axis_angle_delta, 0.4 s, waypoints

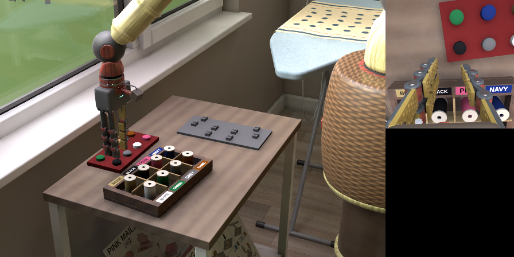R 680 333 824, -1 0 -100, -10 -99 0, 37. Camera -84 1468 1541, 39 -81 -44, -90 -43 -1

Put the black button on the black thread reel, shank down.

position: 2.3 -2.2 -2.7; rotation: -0.45 -0.89 0.03 0.4
